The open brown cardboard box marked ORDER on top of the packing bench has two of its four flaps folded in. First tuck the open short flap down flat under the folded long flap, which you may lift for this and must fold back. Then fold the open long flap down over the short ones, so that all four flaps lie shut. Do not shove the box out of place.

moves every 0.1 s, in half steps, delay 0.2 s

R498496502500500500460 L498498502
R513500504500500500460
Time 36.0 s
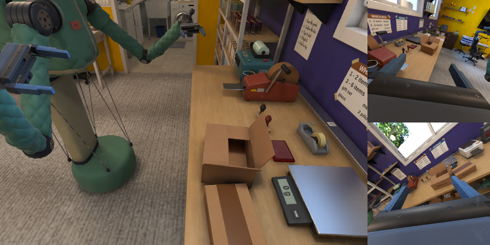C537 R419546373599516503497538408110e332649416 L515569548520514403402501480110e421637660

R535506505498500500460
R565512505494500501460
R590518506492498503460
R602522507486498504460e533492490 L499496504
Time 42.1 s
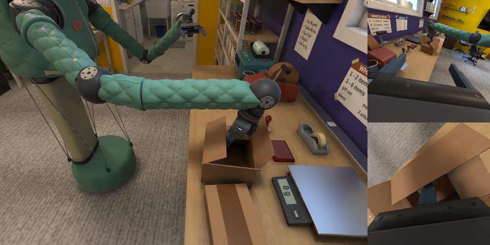C537 R531613377470595504549512586000e418563390 L515569548520514403402501480110e421637660

R453464512489500465500e411502441
R449472511490500467500
R447480513492498469500
R453486512495498476500
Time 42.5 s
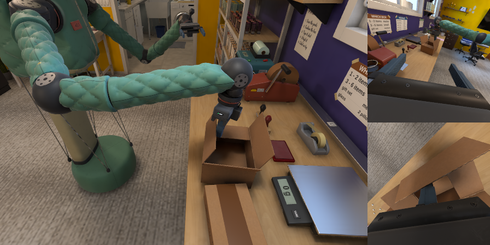C537 R524606379491599496551508585000e401563378 L514569548520514403402501480110e421637660

R463492509496500482500
R479496507497500490500
hold
hold
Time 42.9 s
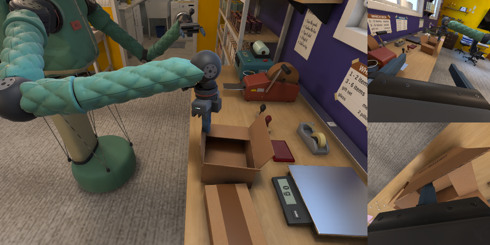C537 R513604381510599490552504585000e382561368 L515569548520514403402501480110e421637660

hold
hold
R496494503
hold
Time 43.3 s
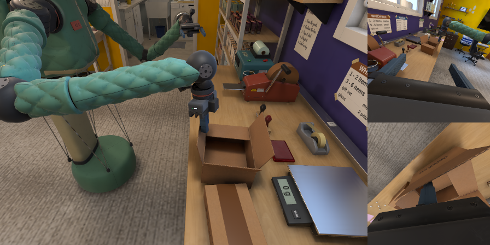C537 R514604381510599490552504586000e382561368 L515569548519514403402501481110e421637660

R497492504
R497492504
hold
hold
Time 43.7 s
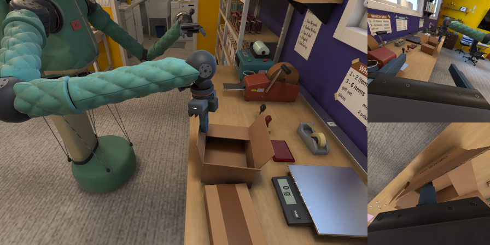C537 R513603381510599490552504586000e382561368 L515569548520514403402501480110e421637660

R510492483504500497500
R525488458509500495500
R536486435513500490500
R543484416517500488500
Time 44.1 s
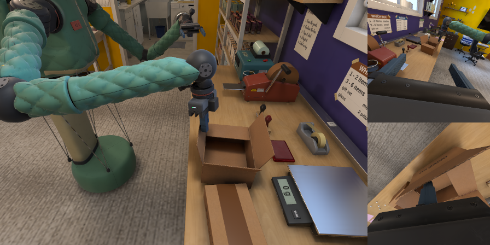C537 R515603378511599492552501586000e383561369 L515569548520514403402501480110e421637660

R542484408519498487500
R538482404519498487500
R531484401517500488500
R521488402513500488500
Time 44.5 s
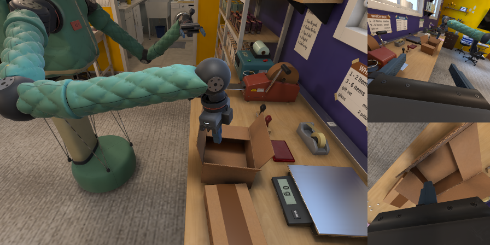C537 R524600360519598505550486585000e388561371 L515569548520514403402501480110e421637660

R506500406507500493500
R492518424
R490538453500500498500
R493554477
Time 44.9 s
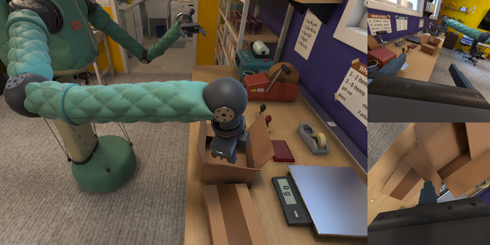C537 R528600340524596513549476584000e394560373 L515569548520514403402501480110e421637660

R496558499
R499550510
R501518526
R504488542
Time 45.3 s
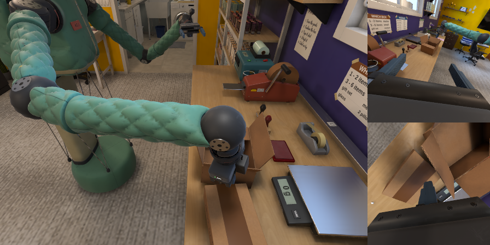C537 R527611335525596513549476584000e394563374 L515569548520514403402501480110e421637660

R505464550496500501500
R507458556492502501500
R509462565486502502500
R510478573480502503500
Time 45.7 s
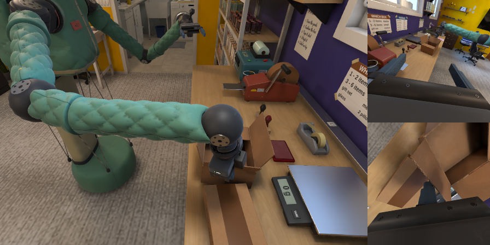C537 R528611342525596512549477584000e392564373 L515569548520514403402501480110e421637660

R512500577478502503500
R512520575478502505500
R508536561482502504500
R506544546486502502500
